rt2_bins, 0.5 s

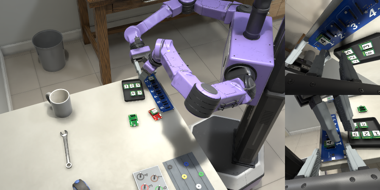R 461 106 18, -53 74 -40, 81 58 0, 59. L 462 152 47, 39 -15 -91, 35 94 0, 36. Camera 241 1136 1033, 15 -65 -74, -97 -24 1

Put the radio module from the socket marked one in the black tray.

0 128 128 128 128 128 128 122 113 116 122 123 118 59 158
